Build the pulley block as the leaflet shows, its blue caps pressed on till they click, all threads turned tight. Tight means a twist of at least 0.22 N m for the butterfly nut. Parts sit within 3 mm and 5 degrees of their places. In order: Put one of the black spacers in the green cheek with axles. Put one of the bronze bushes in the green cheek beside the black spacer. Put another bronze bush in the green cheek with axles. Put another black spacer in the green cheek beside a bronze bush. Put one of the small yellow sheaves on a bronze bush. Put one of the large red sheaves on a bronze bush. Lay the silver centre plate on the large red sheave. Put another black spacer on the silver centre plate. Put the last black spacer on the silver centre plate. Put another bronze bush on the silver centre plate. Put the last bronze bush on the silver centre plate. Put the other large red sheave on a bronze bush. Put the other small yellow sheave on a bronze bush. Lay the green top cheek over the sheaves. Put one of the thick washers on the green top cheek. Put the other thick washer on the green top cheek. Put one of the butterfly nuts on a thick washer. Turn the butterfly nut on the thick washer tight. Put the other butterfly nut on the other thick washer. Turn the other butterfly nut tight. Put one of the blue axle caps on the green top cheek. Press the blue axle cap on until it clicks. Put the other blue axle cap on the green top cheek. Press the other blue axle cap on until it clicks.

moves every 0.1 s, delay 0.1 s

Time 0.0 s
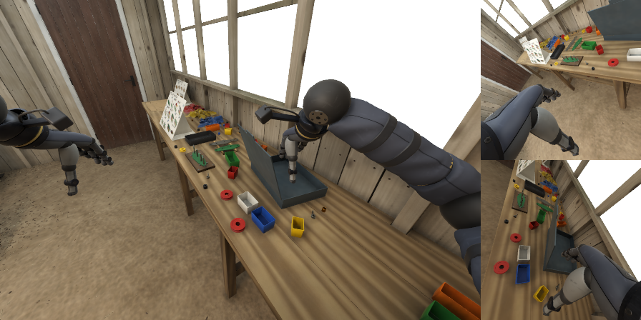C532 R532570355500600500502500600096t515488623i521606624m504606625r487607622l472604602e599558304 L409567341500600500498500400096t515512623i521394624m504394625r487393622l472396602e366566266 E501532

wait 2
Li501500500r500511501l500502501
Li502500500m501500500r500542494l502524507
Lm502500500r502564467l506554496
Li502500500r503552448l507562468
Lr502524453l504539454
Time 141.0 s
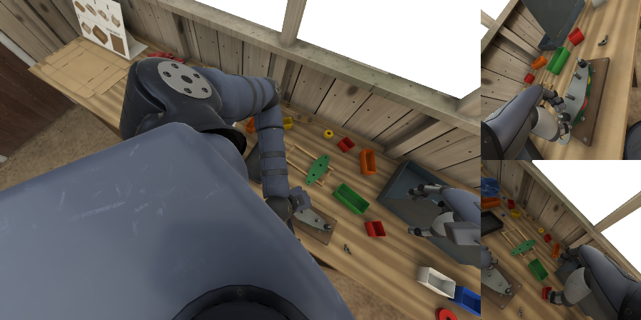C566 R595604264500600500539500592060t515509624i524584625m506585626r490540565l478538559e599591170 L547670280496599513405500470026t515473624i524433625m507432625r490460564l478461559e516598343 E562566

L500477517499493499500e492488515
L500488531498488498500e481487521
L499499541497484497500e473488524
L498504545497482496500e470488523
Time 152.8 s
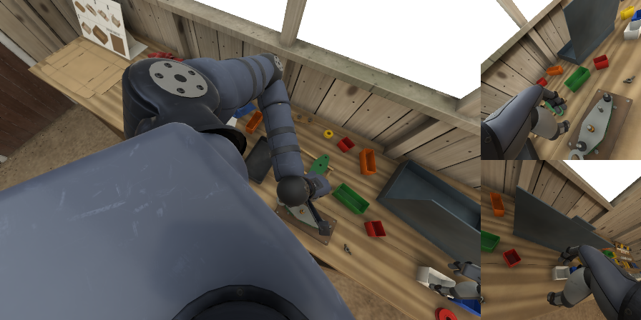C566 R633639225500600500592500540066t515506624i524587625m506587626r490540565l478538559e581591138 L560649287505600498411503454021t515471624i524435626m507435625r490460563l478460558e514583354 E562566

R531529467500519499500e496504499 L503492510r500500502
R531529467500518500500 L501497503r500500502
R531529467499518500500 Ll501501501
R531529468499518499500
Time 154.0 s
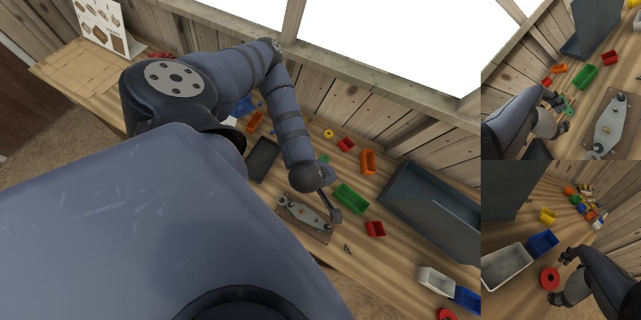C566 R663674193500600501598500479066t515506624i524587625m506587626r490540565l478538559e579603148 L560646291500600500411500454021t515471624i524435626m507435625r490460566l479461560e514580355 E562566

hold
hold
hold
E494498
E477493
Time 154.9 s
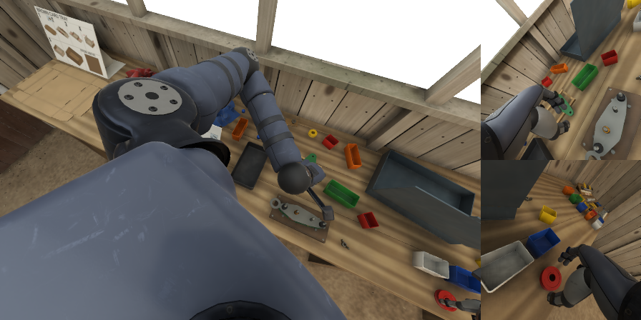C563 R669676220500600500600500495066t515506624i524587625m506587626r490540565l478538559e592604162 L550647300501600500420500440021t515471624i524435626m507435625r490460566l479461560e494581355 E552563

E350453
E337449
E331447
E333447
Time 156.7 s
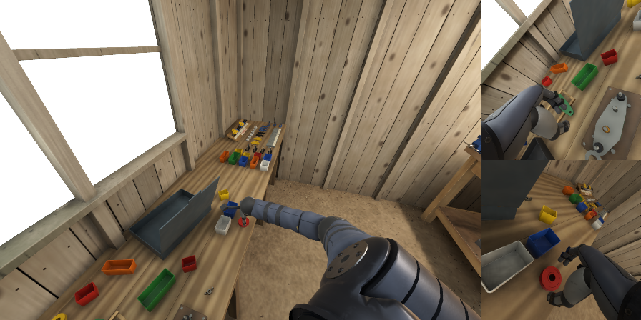C533 R503685400500600500498500600066t515506624i524587625m506587626r490540565l478538559e566613328 L431656277500600500565500424021t515471624i524435626m507435625r490460566l479461560e380590217 E459533

L469491476499493501500e488484467
L462489469498491501500e488481457
L459487467498491502500e489478451
L459487467499491502500e493477449
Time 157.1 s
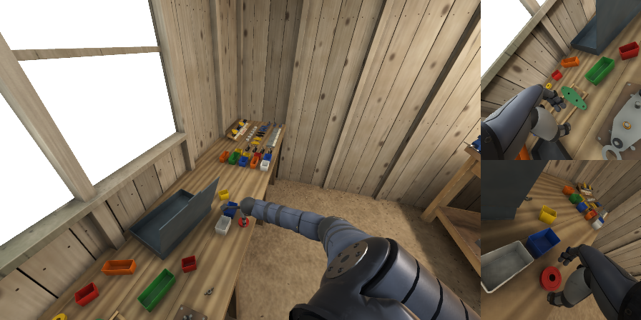C533 R503685400500600500498500600066t515506624i524587625m506587626r490540565l478538559e566613327 L419653268499600498572500431030t515476624i523431626m507430625r490460566l479461560e375584204 E459533

L459487467499490502500e498478447
L459487467498489501500e503478448
L460487466498489501500e507478448
L461486464498489501500
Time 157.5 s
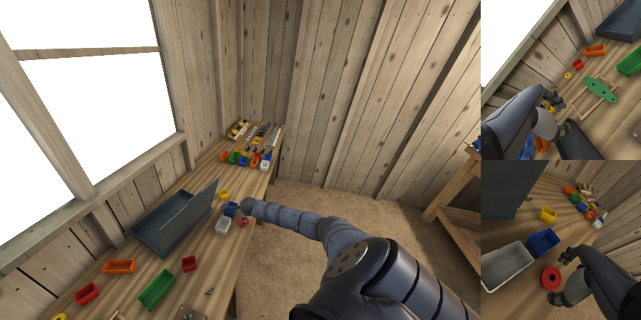C533 R503685400500600500498500600066t515506624i524587625m506587626r490540565l478538559e566613328 L401647253497600496582500442030t515476624i523431626m507430625r490460566l479461560e374574181 E459533

L463486462497488501500
L464485462497486502500
L466485461498485502500
L468485460498484501500
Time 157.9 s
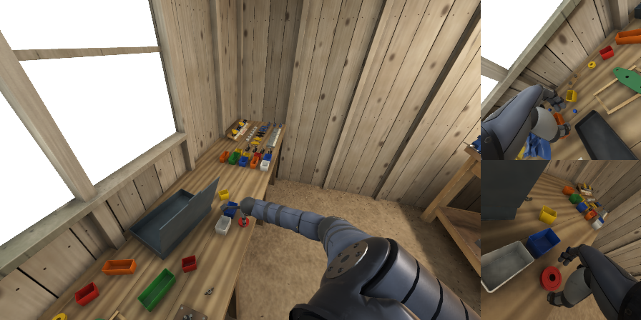C533 R503685400500600500498500600066t515506624i524587625m506587626r490540565l478538559e566613328 L385641237497600492591500458030t515476624i523431626m507430625r490460566l479461560e380566160 E459533

L470485458497483501500
L472484456497483501500
L474484455497482501500
L475485454497481500500
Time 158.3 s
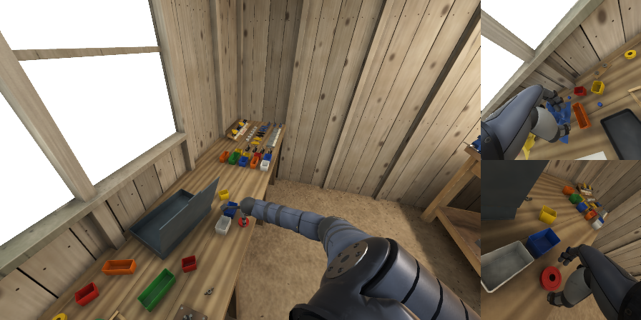C533 R503685400500600500498500600066t515506624i524587625m506587626r490540565l478538559e566613328 L372634219498599488598500482030t515476624i523431626m507430625r490460566l479461560e391561143 E459533

Re500500500 L477487453497481500500e527498475
L478488452497482500500
L480488451497482500500
L481489449497482500500
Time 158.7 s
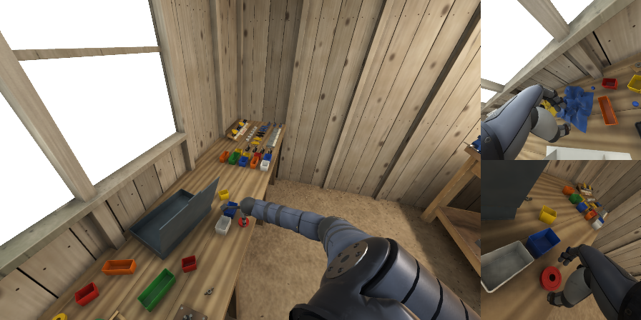C533 R503685400500600500498500600066t515506624i524587625m506587626r490540565l478538559e566613328 L362628198502599484600500509030t515476624i523431626m507430625r490460566l479461560e403560131 E459533

L483491449497482500500
L484491449497483500500e522501486
L485492448498483499500
L485493448498483499500
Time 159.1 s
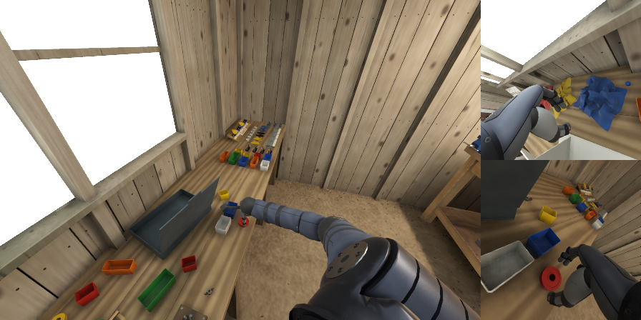C533 R503685400500600500498500600066t515506624i524587625m506587626r490540565l478538559e566613328 L354624176507598482594500535030t515476624i523431626m507430625r490460566l479461560e413559125 E459533

L486494449497483499500
L487495451497484499500
L488501455498485500500e506503497
L489508462499487500500
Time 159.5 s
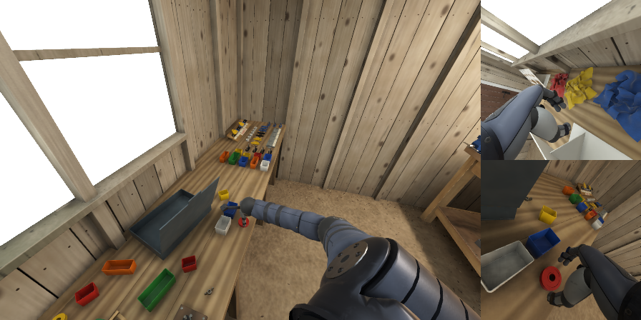C533 R503685400500600500498500600066t515506624i524587625m506587626r490540565l478538559e566613328 L349622154514597481582500558030t515476624i523431626m507430625r490460566l479461560e419558122 E459533

L493516475499492500500
L497520488499497500500
L499514496499499500500
hold
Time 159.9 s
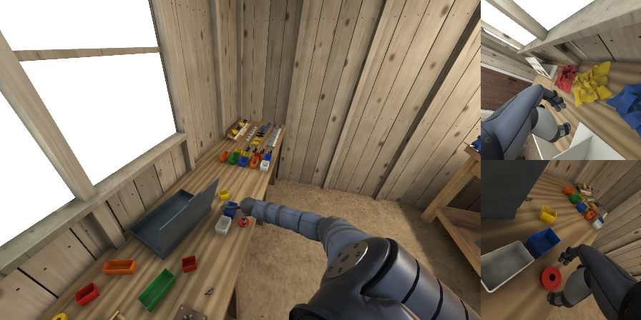C533 R503685400500600500498500600066t515506624i524587625m506587626r490540565l478538559e566613328 L346628143517597482574500568030t515476624i523431626m507430625r490460566l479461560e419559122 E459533

hold
hold
hold
hold
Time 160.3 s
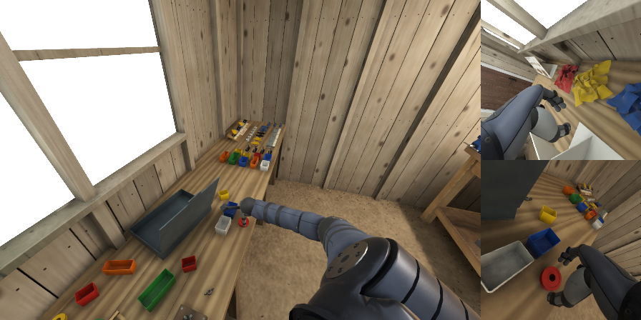C533 R503685400500600500498500600066t515506624i524587625m506587626r490540565l478538559e566613328 L345629142517597482573500568030t515476624i523431626m507430625r490460566l479461560e419559122 E459533

L494505508501497501500t500508500i500492500m500492500
L488512517502494503500t500510500i500490500m500490500
L481518526502492504500
L476523531502490505500
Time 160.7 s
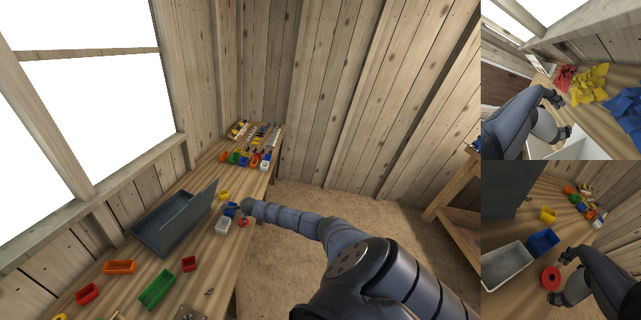C533 R503685400500600500498500600066t515506624i524587625m506587626r490540565l478538559e565613328 L342632147515598485569501572045t515483624i523423626m507422625r490460566l479461560e414559124 E459533

L474526535502490506500
L475527535502493507500
L479526532502500508500
L482524528503507509500
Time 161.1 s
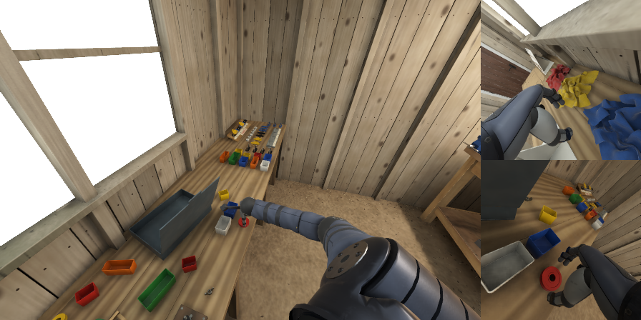C533 R504685400500600500498500600066t515506624i524587625m506587626r490540565l478538559e566613328 L331644162507599489560505580050t515485624i523421626m507420625r490460566l479461560e398561136 E459533

L486521522504513508500
L489520517503516507500
L485524517504516507500
L479529519504515507500
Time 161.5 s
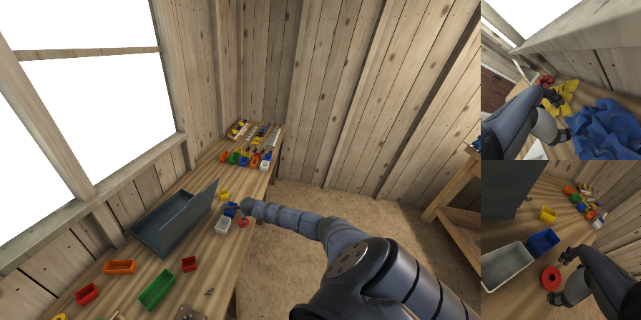C533 R503685400500600500498500600066t515506624i524587625m506587626r490540565l478538559e566613328 L324653172495600493574509567050t515485624i523421626m507420625r490460566l479461560e391562142 E459533

L474532520504513507500
L472533520504510506500
L474532518504508505500
L478529515504506505500
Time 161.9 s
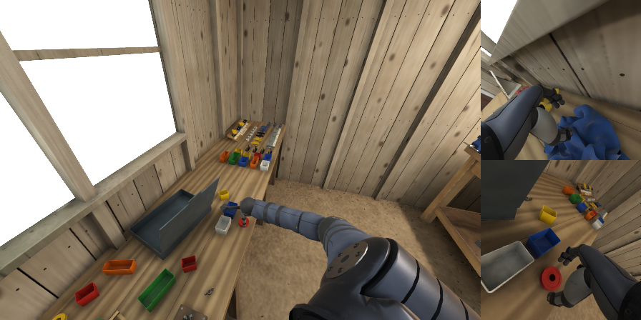C533 R504685400500600500498500600066t515506624i524587625m506587626r490540565l478538559e566613328 L313667180485599501583512554050t515485624i523421626m507420625r490460566l479461560e384566152 E459533

L485526510503504503500
L491522506501502502500
L495512502
hold
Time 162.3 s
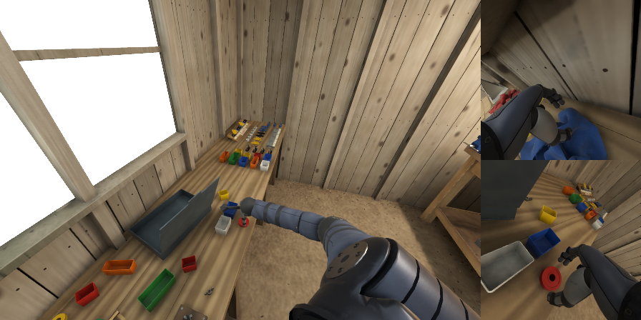C533 R503685400500600500498500600066t515506624i524587625m506587626r490540565l478538559e566613328 L307678185482598505586513550050t515485624i523421626m507420625r490460566l479461560e379573163 E459533

hold
L501499500
hold
L500500500
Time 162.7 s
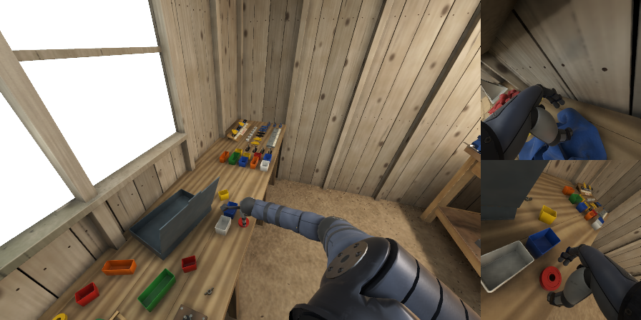C533 R503685400500600500498500600066t515506624i524587625m506587626r490540565l478538559e566613328 L307678185481598505586514550050t515485624i523421626m507420625r490460566l479461560e379573164 E459533

hold
hold
L498506499
L497512498
L497514498501501500500
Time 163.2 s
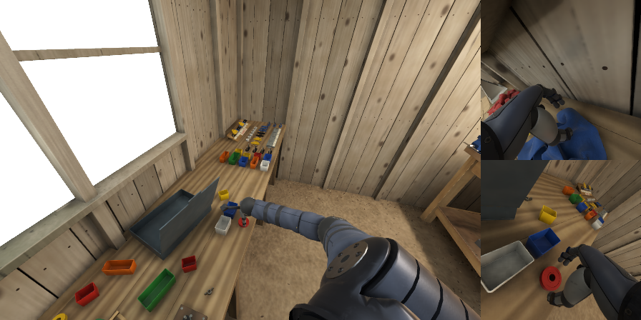C533 R503685400500600500498500600066t515506624i524587625m506587626r490540565l478538559e566613328 L306680184481598505586514550050t515485624i523421626m507420625r490460566l479461560e379574165 E459533

L498513499
L500512499500500500500
L501510500
L501506500
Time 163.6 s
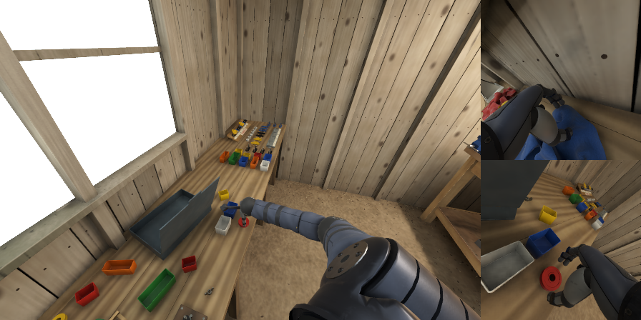C533 R504685400500600500498500600066t515506624i524587625m506587626r490540565l478538559e566613328 L306685184482598506586513549050t515485624i523421626m507420625r490460566l479461560e378578168 E459533

hold
L500500500
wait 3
Lt500495500i500504500m500504500
Lt500494500i500505500m500505500
Li500506500m500505500
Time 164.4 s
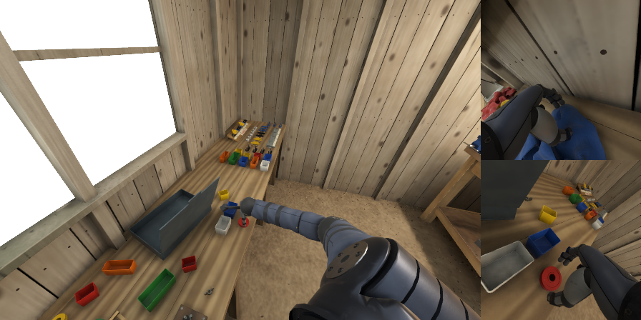C533 R503685400500600500498500600066t515506624i524587625m506587626r490540565l478538559e566613328 L306686184481598506586513549049t515485624i523422626m507421625r490460566l479461560e378579169 E459533

Lt500496500i500506500m500505500
Lt500496500i500506500m500505500
Li500506500m500505500
Lt500496500i500506500m500505500
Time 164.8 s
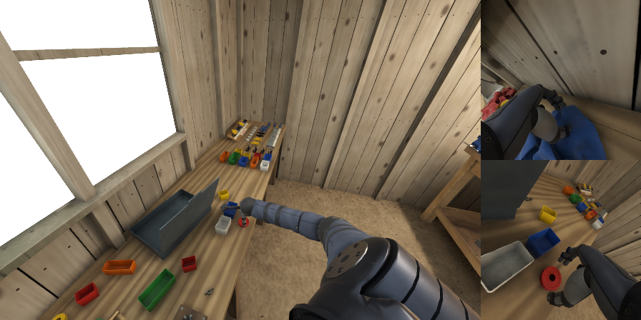C533 R503685400500600500498500600066t515506624i524587625m506587626r490540565l478538559e566613328 L306686184481598506586513549035t515479624i523429626m507428625r490460566l479461560e378579169 E459533

Lt500496500i500506500m500505500
Lt500496500i500506500m500505500
Lt500496500i500506500m500505500
Lt500496500i500506500m500505500
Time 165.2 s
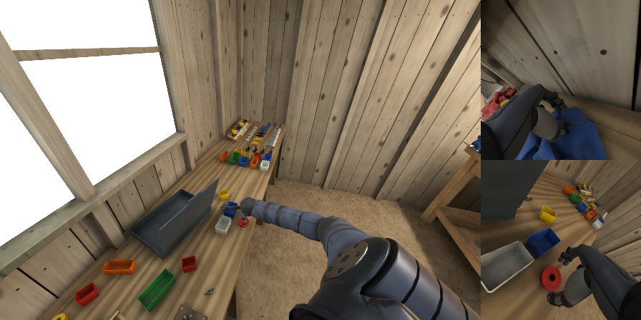C533 R503685400500600500498500600066t515506624i524587625m506587626r490540565l478538559e566613328 L306686184481598506586513549024t515474624i523437626m507434625r490460566l479461560e378579169 E459533

Lt500496500i500506500m500505500
Lt500496500i500507500m500506500
Lt500495500i500507500m500506500
Lt500495500i500507499m500506500
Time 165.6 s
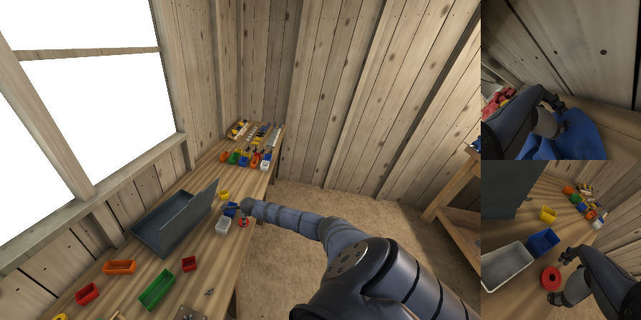C533 R503685400500600500498500600066t515506624i524587625m506587626r490540565l478538559e566613328 L306686184481598506586513549013t515470624i523444626m507440626r490460566l479461560e378579169 E459533

Lt500495500i500507498m500506500
Lt500495500m500506500
Lt500495500i500503499m500506500
Lt500493499m499507499
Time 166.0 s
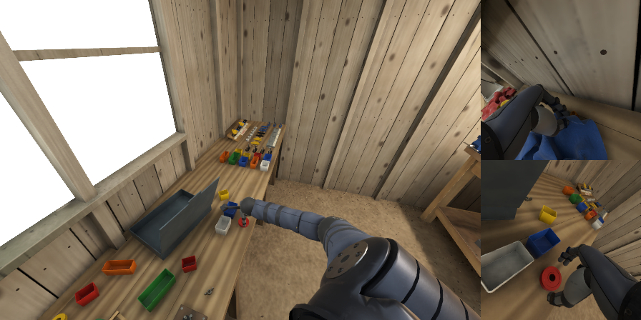C533 R503685400500600500498500600066t515506624i524587625m506587626r490540565l478538559e566613328 L306686184481598506586513549001t515465625i524451625m507447626r490460566l479461560e378579169 E459533

Lt500496499i499500500m499503499
Lt500491497i498503499m499505497l500500499
Lt501486496i498506498m499507496r500500497l500500497
Lt501487496l501500497
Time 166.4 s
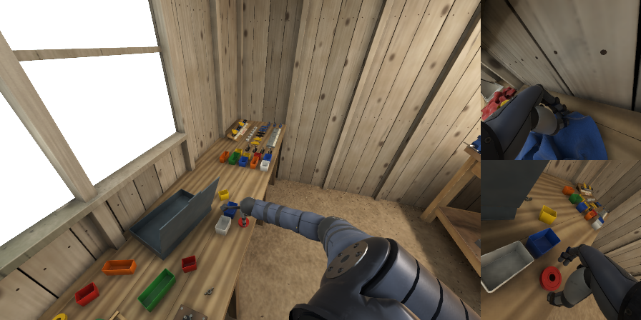C533 R503685400500600500498500600066t515506624i524587625m506587626r490540565l478538559e566613328 L306686184481598506586513549001t515465625i524450626m506450626r490460566l479461560e378579169 E459533

Lr500500497
Lr500500497l501499497
hold
Lr500500497
Lr500499497l500500498
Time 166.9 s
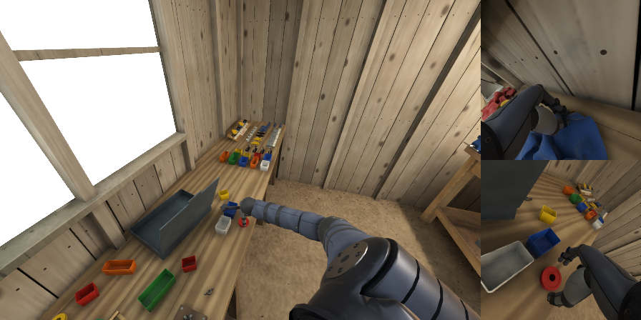C533 R503685400500600500498500600066t515506624i524587625m506587626r490540565l478538559e566613328 L306686184481598506586513549000t515465625i524451625m506450626r490460561l479460555e378579169 E459533

Ll500500498
Lr500499498l500500498
Lr500499498l500499498
L501499500
L505494498r499499499
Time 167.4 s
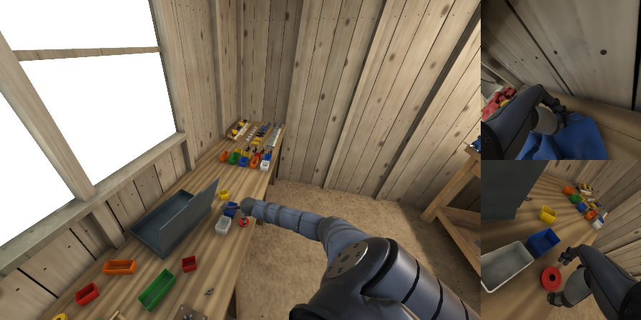C533 R503685400500600500498500600066t515506624i524587625m506587626r490540565l478538559e566613328 L306686184481598506586513549000t515465625i524451625m506450626r490459557l479460552e378579169 E459533

L510488496r499499499l500499499
L515485494
L518485493r500498499
L522489491
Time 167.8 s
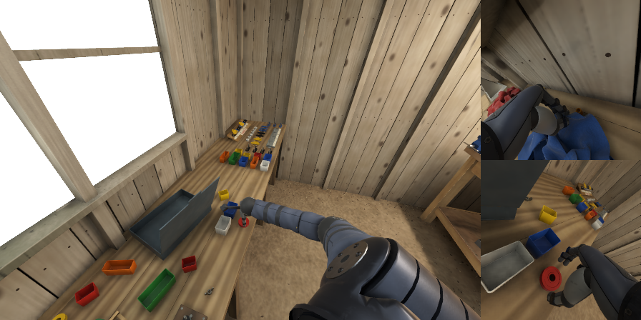C533 R504685400500600500498500600066t515506624i524587625m506587626r490540565l478538559e566613328 L311681182481598506586514549000t515465625i524451625m506450626r490458556l478458551e380575163 E459533

L525494490
L527499489
L526501489
L523506490
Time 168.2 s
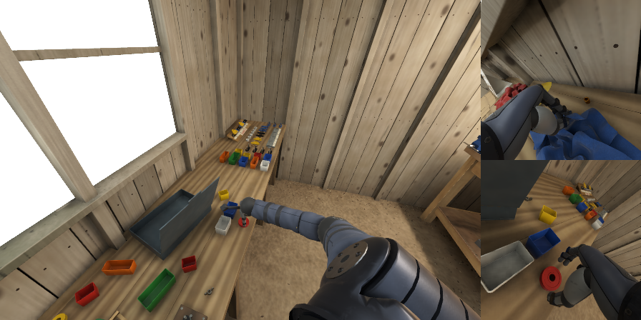C533 R503685400500600500498500600066t515506624i524587625m506587626r490540565l478538559e566613328 L321679178481598506586514549000t515465625i524451625m506450626r490457556l478458551e383571155 E459533

L520510492
L518511493
L515510494
L509506496
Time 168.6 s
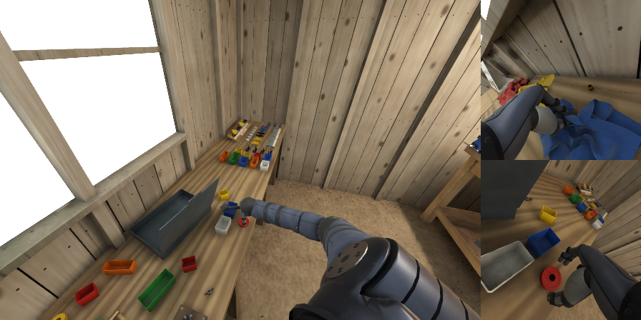C533 R503685400500600500498500600066t515506624i524587625m506587626r490540565l478538559e566613328 L330683174481598506586514549000t515465625i524451625m506450626r490457556l478458551e385570152 E459533

hold
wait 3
L500500499t501489497i499503499m500504498r500500501l500500501
Lt500499498i500492501m500493499r500501502l501501503
Lt500510499i501481501m500481499r500501505l501502507
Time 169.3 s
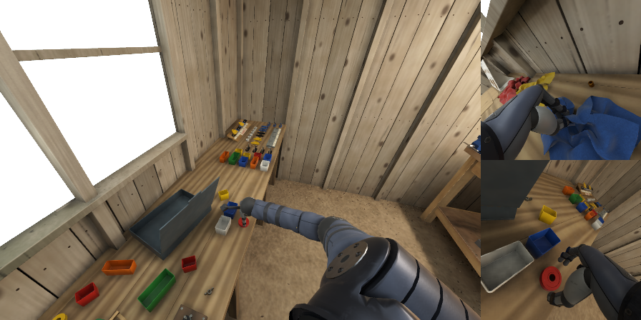C533 R503685400500600500498500600066t515506624i524587625m506587626r490540565l478538559e566613328 L331684174481598506586513549000t515465625i524451625m506450626r490457556l478458551e385571152 E459533

L500500500t500515499i501478500m500478499r500502505l500502505
Li500481499m500483500l500501503
Li499490498r500500502l500500502
Lm500498500r500500502
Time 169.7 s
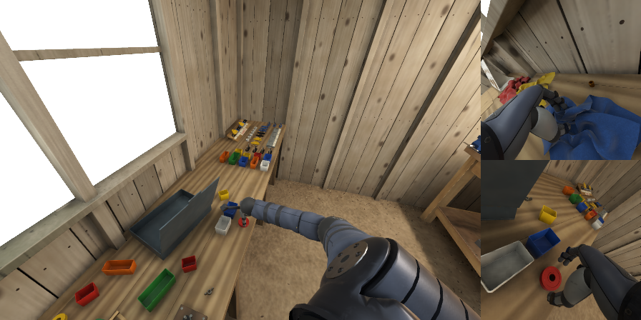C533 R503685400500600500498500600066t515506624i524587625m506587626r490540565l478538559e566613328 L331684173481598506586513549033t515477624i525430626m506429625r490459561l478461557e385571152 E459533

Lr500500502
Lr500500502l501500501
Lr500500502
Ll500500501
Lr500501501l500500501
L500495500r500501501
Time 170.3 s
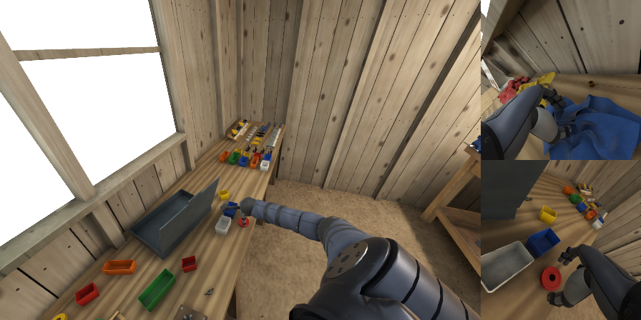C533 R503685400500600500498500600066t515506624i524587625m506587626r490540565l478538559e566613328 L331684173481598506586513549039t515480624i524427625m506427625r490459565l479461559e385571152 E459533

L500485500
L498477501
L495472504500501499500
L485479511499504497500
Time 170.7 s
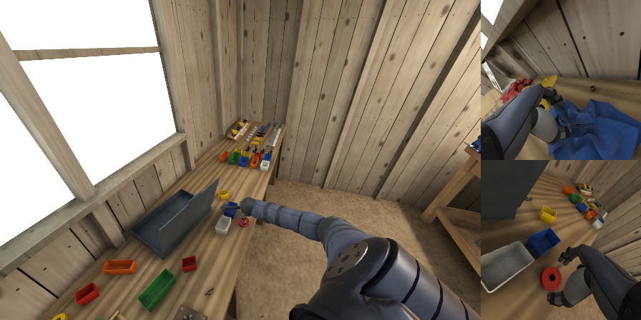C533 R503685400500600500498500600066t515506624i524587625m506587626r490540565l478538559e566613328 L331677174482598506586513549039t515480624i524427625m506427625r490460566l479461560e387568149 E459533

L471494520498507494500
L461507525497511492500
L456511524496514492500
L457512519496515492500
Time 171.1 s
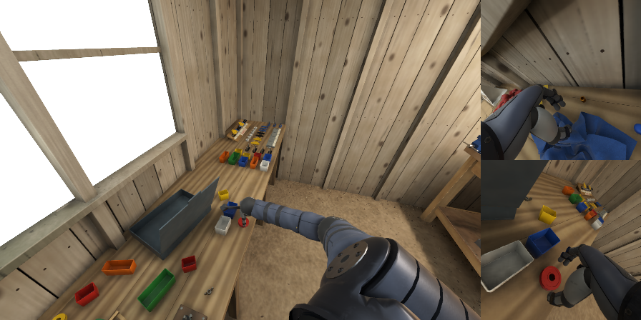C533 R503685400500600500498500600066t515506624i524587625m506587626r490540565l478538559e566613328 L318675182491600504592507538039t515480624i524427625m506427625r490460566l479461560e385568151 E459533

L459512513497514494500e483515537
L468514507498511497500
L481517504498507499500
L493517501
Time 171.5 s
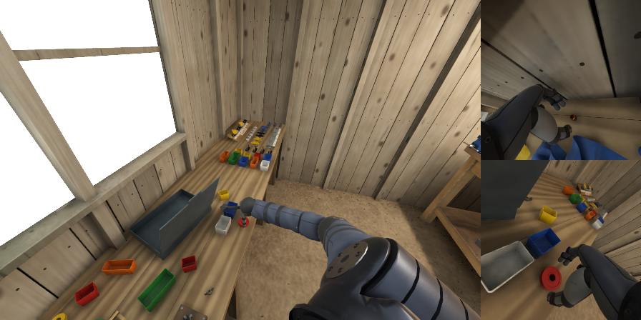C533 R503685400500600500498500600066t515506624i524587625m506587626r490540565l478538559e566613328 L303681187500600501598500520039t515480624i524427625m506427625r490460566l479461560e378575166 E459533

L498509500
L500502498500500500500
hold
hold
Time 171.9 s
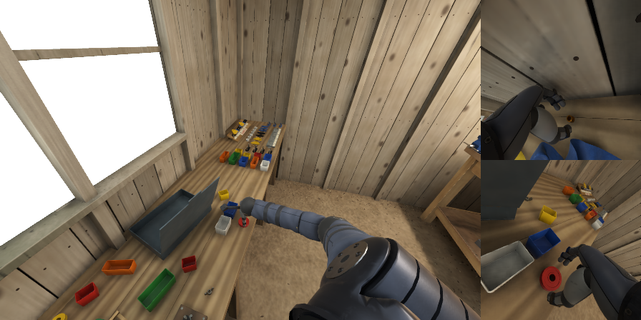C533 R504685400500600500498500600066t515506624i524587625m506587626r490540565l478538559e566613328 L302685187500600500598500519039t515480624i524427625m506427625r490460566l479461560e377579171 E459533

hold
hold
E507504
L500500500 E528515
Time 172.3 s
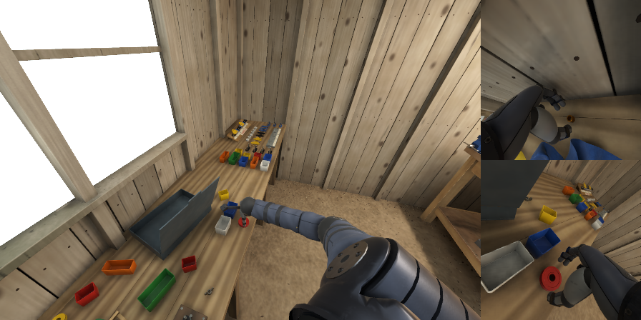C533 R504685400500600500498500600066t515506624i524587625m506587626r490540565l478538559e566613327 L302685187500600500598500519039t515480624i524427625m506427625r490460566l479461560e377579171 E459533

E560532
E594550
E621565
E638574
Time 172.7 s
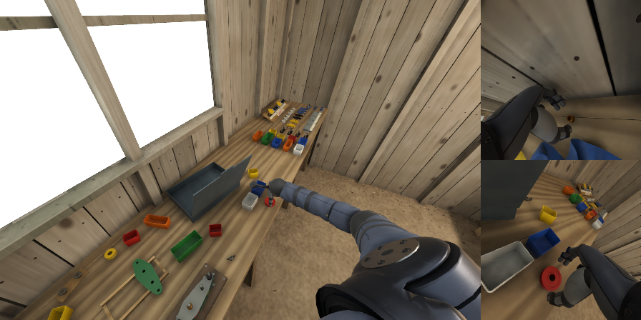C541 R548682394500600500525500597066t515506624i524587625m506587626r490540565l478538559e589610308 L297682242500600500600500492039t515480624i524427625m506427625r490460566l479461560e366576206 E474542

E642576
E632571
E610559
E577541
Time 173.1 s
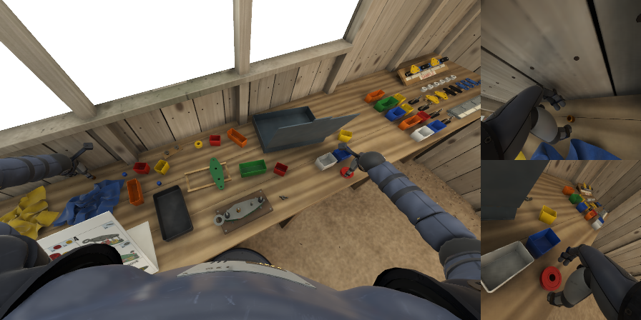C561 R636676335500600500578500562066t515506624i524587625m506587626r490540565l478538559e617604242 L345676365500600500575500434039t515480624i524427625m506427625r490460566l479461560e378570295 E511561

hold
hold
hold
hold
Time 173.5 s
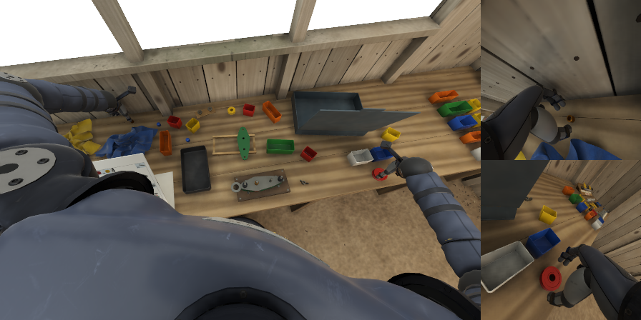C566 R650675316500600500586500550066t515506624i524587625m506587626r490540565l478538559e617603226 L365675387500600500564500423039t515480624i524427625m506427625r490460566l479461560e388569313 E519566

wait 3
Lt500496500i500504500m500505500
hold
Lt500496500m500505500
Lt500497500i500503500
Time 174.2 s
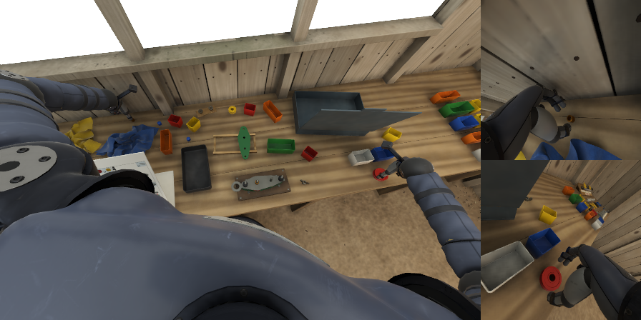C566 R650675315500600500587500550066t515506624i524587625m506587626r490540565l478538559e617603225 L366675387500600500564500423032t515477624i524430625m506431625r490460566l479461560e388569313 E520566

Lt500499500i500500501m500501500
Lt500494499i500502500m500503499r500500499l500500498
Lt500501500i500499500m500501500r500500501l501500500
Lt500495499i500503499m500503499r500500499l500500499
L500503500t500501501i500501500m500499501r500500501l500500501
L500511500t500497500m500501500r499500500
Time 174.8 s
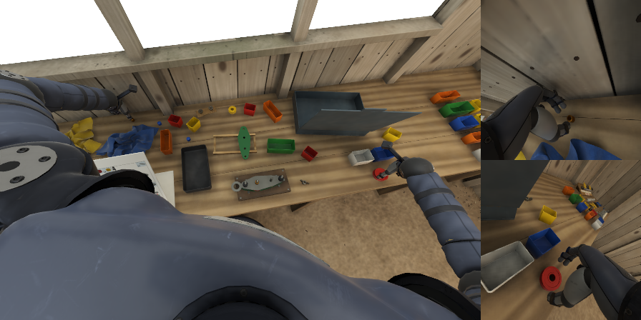C566 R650675315500600500587500550066t515506624i524587625m506587626r490540565l478538559e617603225 L366675388500600500564500423024t515473623i524432625m506435624r490460565l479461559e388569313 E520566

L500518500t500493498i499504499m500503499r500500498l500500498
L500520500t500501500i500500501m500499500r500500501l501500500
L500515500i500499501r500500501
L500507500
